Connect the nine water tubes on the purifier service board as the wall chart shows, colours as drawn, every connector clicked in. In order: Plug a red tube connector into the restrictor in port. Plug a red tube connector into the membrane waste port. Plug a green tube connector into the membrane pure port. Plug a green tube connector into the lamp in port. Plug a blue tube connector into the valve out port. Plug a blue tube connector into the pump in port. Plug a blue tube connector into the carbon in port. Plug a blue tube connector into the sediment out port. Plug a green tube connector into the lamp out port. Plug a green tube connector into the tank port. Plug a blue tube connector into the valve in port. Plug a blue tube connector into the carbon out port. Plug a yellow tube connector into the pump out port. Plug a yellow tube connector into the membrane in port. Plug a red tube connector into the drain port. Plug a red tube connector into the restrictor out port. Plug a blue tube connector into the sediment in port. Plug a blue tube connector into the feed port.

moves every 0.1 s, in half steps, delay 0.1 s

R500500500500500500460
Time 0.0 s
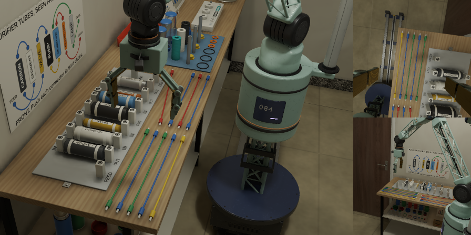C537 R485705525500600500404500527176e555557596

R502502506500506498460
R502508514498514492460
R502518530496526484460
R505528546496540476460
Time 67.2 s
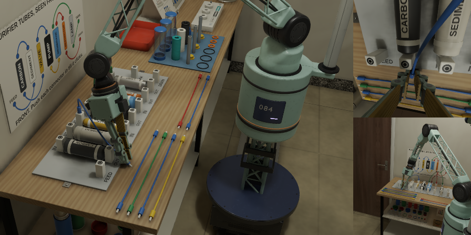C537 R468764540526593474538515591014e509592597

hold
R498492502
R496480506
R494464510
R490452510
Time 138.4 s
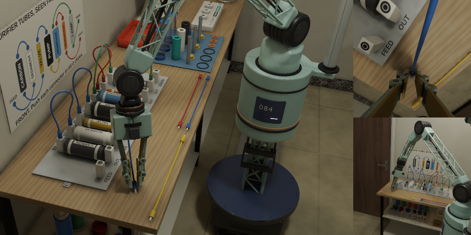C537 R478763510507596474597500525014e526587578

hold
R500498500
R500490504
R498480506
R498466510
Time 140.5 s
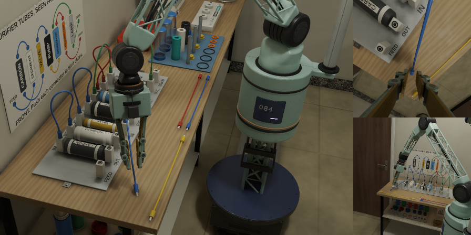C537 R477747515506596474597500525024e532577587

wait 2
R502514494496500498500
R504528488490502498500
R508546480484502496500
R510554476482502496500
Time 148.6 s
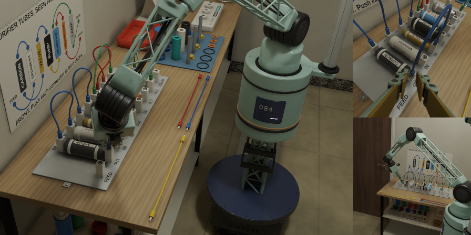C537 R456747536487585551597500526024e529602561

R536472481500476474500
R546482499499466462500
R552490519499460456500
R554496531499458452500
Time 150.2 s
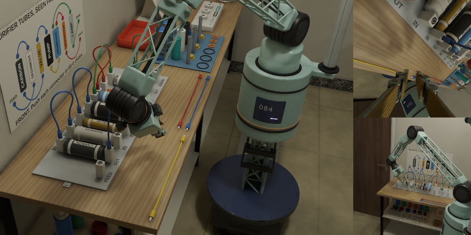C537 R498744557529571564461447576024e530598563

R547512533501458452500
R549512533503456452500
R546516531503456452500
R546520529501456452500
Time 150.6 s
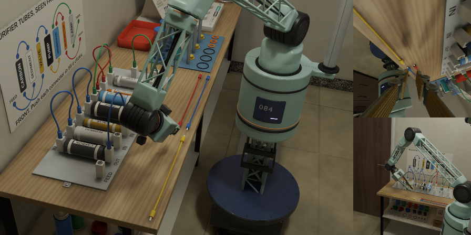C537 R509747564529560574423468556024e532602558

R542524527501460456500
R538528523501466460500
R528528516502476472500
R516520510500486484500
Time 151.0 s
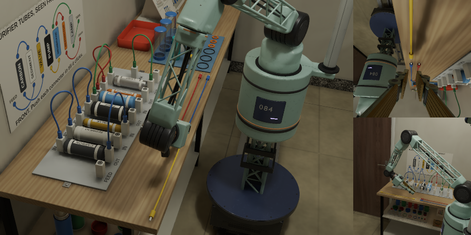C537 R518752570524551583405496530024e535608550

R508510504500494494500
hold
hold
hold
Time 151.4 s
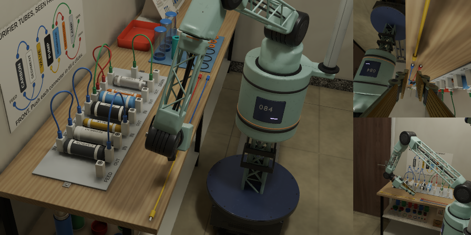C537 R519754571522550584403500526024e536611548

R500516500
R500534500
R500548500
R500552500
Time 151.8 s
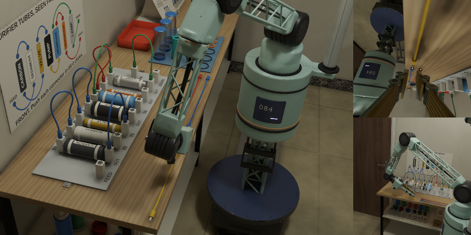C537 R519759571523550584404500526024e535613547

R500540500
R500524500498500500500
hold
hold
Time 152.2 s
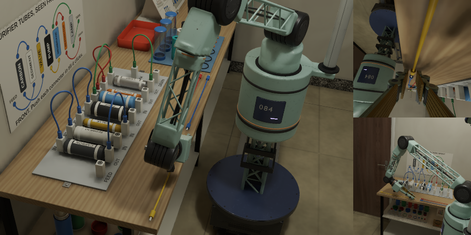C537 R519767571523549584404500527024e533621544

hold
hold
hold
R500500500500500500476
hold
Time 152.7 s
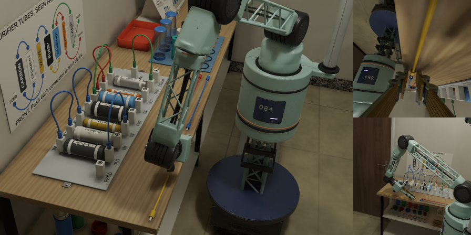C537 R519767571523550584404500526024e533620544

hold
hold
hold
hold
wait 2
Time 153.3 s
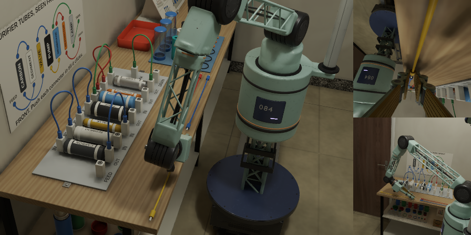C537 R519767571523550584404500526013e533620544

hold
R500492500
R500480500
R500462500
R500448500
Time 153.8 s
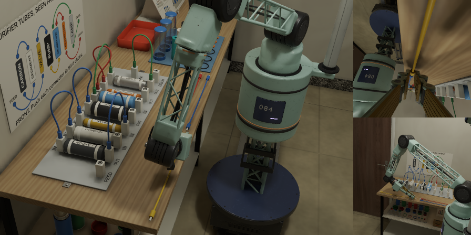C537 R519764571523550584404500526013e533618545

R500442500
R500444500
R500456500
R500474500
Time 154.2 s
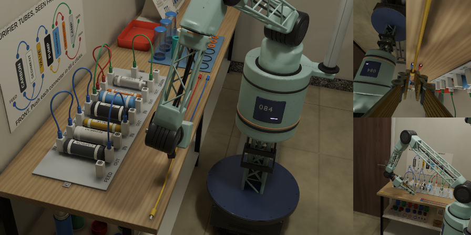C537 R519752571523551583403500526013e537608549

R498490500
R500498500
R500500500
hold
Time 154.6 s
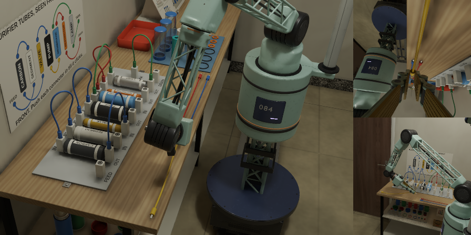C537 R519749571523550584404500527013e537607550

R498500500498500500500
R494496506492500502500
R486492514484500504500
R474488526470500506500
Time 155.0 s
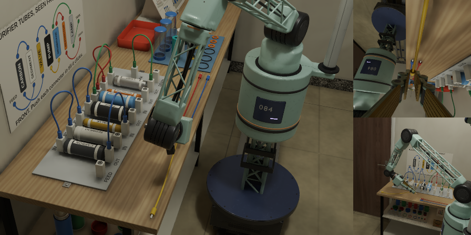C537 R518749572522553582404500526013e537605551

R465484537458498509500
R459478541452498511500
R455478539450498513500
R453478539448498513500
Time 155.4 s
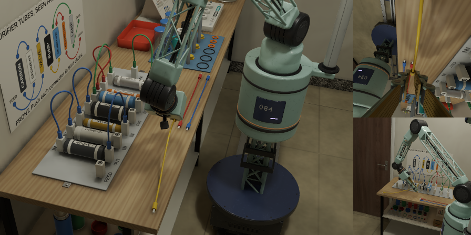C537 R510746579518575564403502525013e538586569

R449478541446496513500
R447478541446496515500
R449480537446498515500
R451482535450498513500
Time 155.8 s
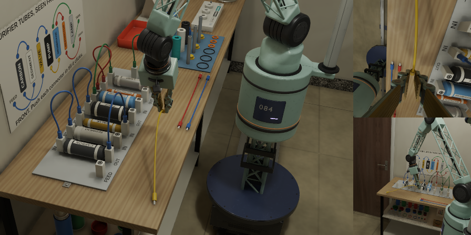C537 R499742588509595530402502522013e541564597

R454484533454498511500
R458490527460498511500
R464492523468498508500
R470496518472498506500
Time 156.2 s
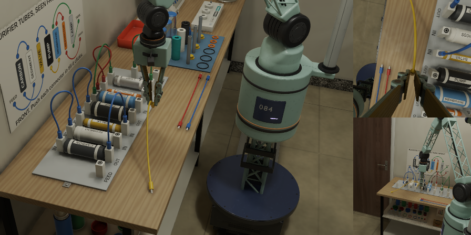C537 R489739595501600499402502519013e543554621

R474498516474498506500
R476498514476500506500
R476500512478500504500
R478502512478498504500
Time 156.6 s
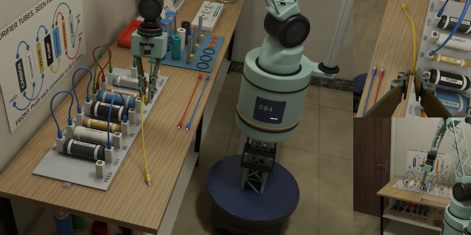C537 R484738598497598481402501519013e541552632

R476502512478498504500
R476502512476498506500
R472504512476498506500
R468508512476500506500
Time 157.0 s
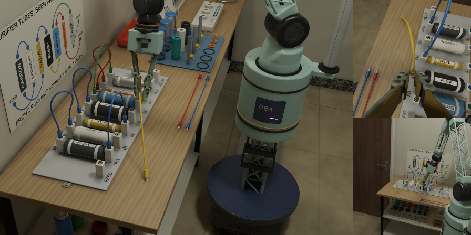C537 R478739601494594465401500517013e535554641

R468516510478500504500
R472520508482498504500
R482516504
R490510502
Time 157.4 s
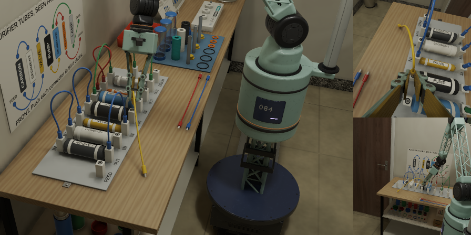C537 R472742604492588453401500516013e526559649

hold
R500500500500502500500
hold
hold
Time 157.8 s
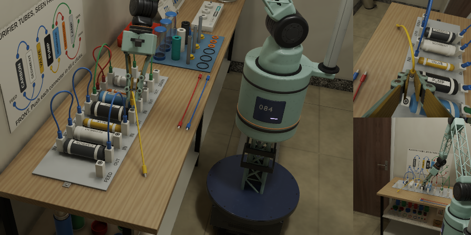C537 R471743604491587452401499517013e524560650

hold
hold
R500508500498500502500
R498514500
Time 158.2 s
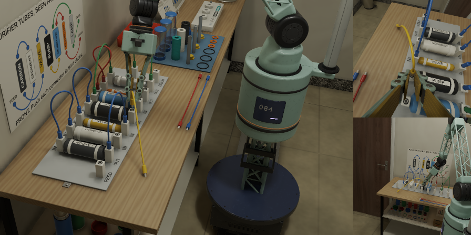C537 R471743604491587452401499517013e524560649

R498516500
R500514500498500500500
R500516500
R500516500
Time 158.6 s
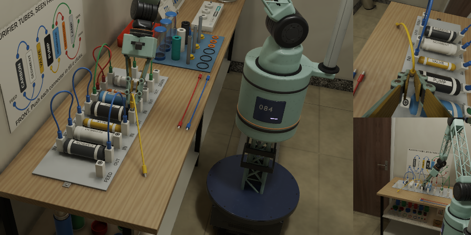C537 R471747604491587451401499517013e521563650

R500518500
R500520500
R500522498
R500522498
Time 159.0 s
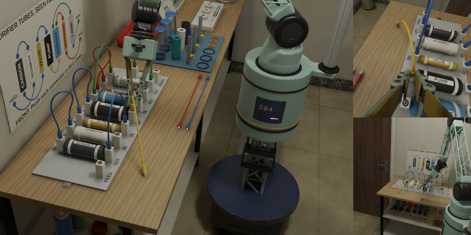C537 R471749604490586450401499517013e518565650

R500518498
R500516498
R500508498
R500500498
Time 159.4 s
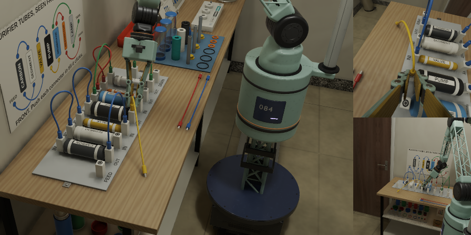C537 R471750604490586449401499517013e517566651

R500498498
hold
hold
hold
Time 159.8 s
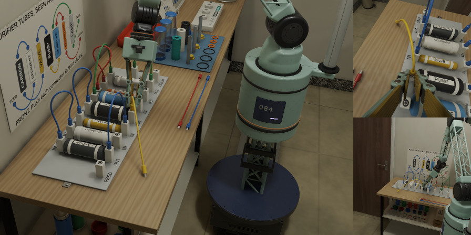C537 R471750604490587451402498517013e518565649

hold
hold
R500500500500500502515
R500500500500498498510
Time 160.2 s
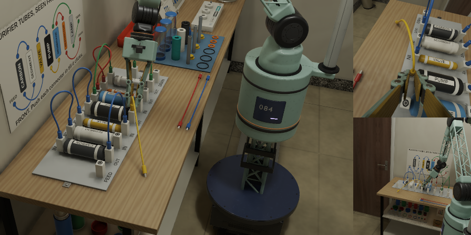C537 R471750604489586451402498517013e518565649

hold
hold
R500498504
R502492510
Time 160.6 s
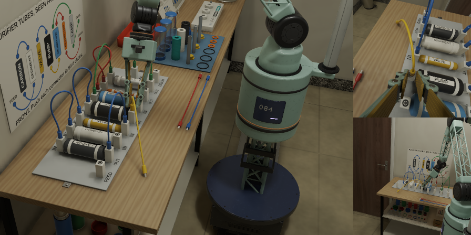C537 R471750604491587451401499516024e518565650

R508482520500504498500
R514474530500510494500
R526472526500518486500
R536474511500530476500
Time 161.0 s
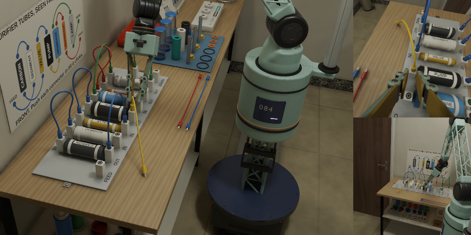C537 R473745609491587451402502522024e521562653

R544478491500540470500
R546484475499544466500
R543488461499546466500
R537490453501546466500
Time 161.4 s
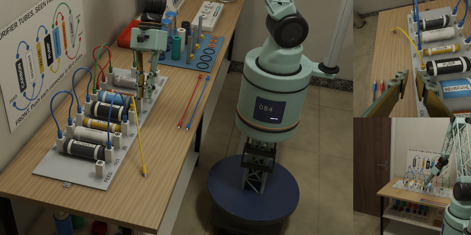C537 R483741606495588453417522550024e529557652

R531492450502544468500
R523494448502542470500
R517496448502542472500
R513494448504542472500
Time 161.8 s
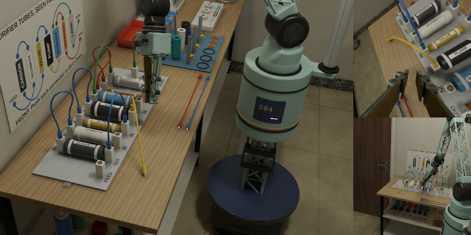C537 R489739595500590455445537575024e533554643

R511496446504542474500
R507498446504542476500
R505498446504544476500
R503496446502542476500
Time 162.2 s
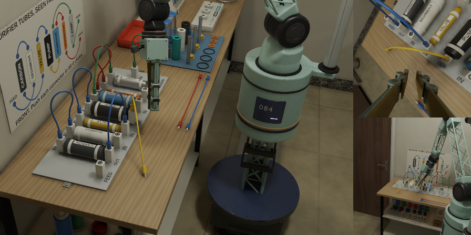C537 R491738585503591459475541588024e536554634

R501498448502542478500
R499500448504542478500
R497500448506542480500
R497500448506542480500
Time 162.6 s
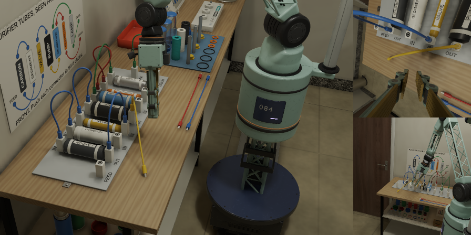C537 R491738572506592461517537591024e537556627

R495500448504542482500
R493502448506544482500
R491504446506544482500
R491506446506544484500
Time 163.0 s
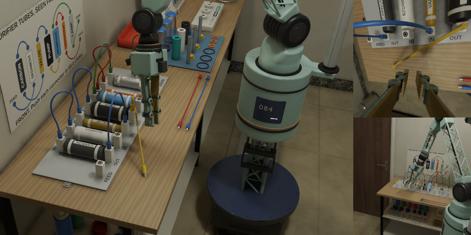C537 R490739560507593465551527582024e537558618

R489506446506546484500
R489506446506548484500
R487510448506548484500
R487512446506548486500
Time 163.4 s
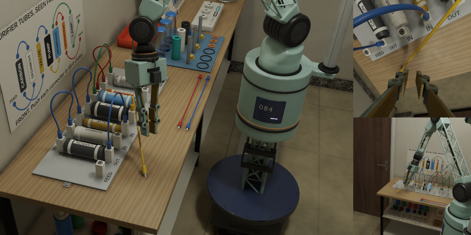C537 R488740550508594468576516564024e537561610

R485514448506548488500
R487520450504546488500
R487522460504536490500
R492518472502522494500
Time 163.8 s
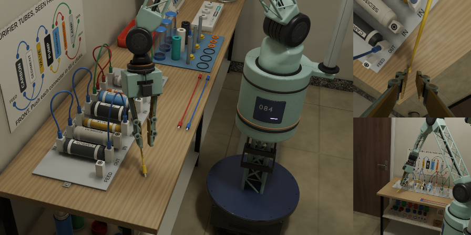C537 R485744537507595471595502530024e535566602

R498510484500512498500
R498504494
hold
hold
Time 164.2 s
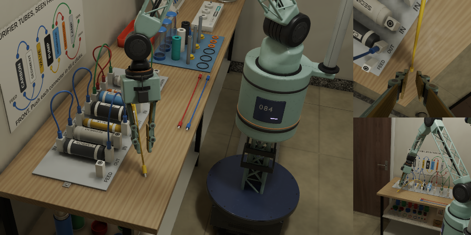C537 R485746534507596472598499522024e533569598

hold
R500512496
R500526492500498500500
R502544486500496500500
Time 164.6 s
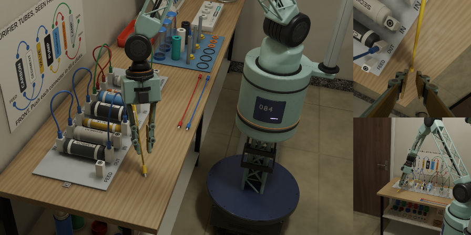C537 R484748534507595471597500522024e533569598

R506556482
R506558482500498502500
R504548484500498502500
R502530490
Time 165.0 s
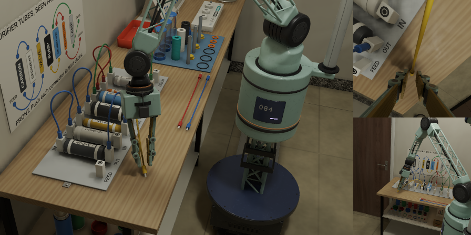C537 R485760530508596472597500525024e528577591

R502518496
R500506498
hold
R500500500
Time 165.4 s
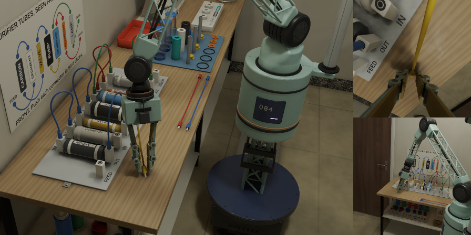C537 R485763529507596472597500525024e526580589

R502500502500498500476
R500500500
hold
R500500500
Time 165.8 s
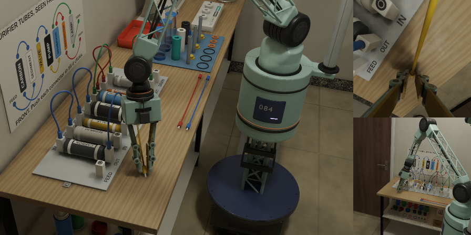C537 R485763529508596472597500526014e526580589

hold
hold
R500498500
R500492502
R498482506
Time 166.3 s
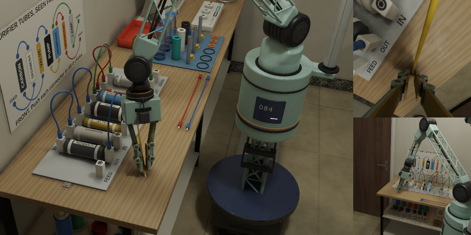C537 R486763529508596472597500526013e526580589

R498464512
R496452516
R496446516
R496450514
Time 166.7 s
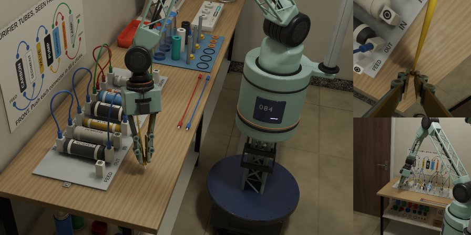C537 R485754532507596471597501525013e529575593

R498462510
R498476506
R500490502
hold
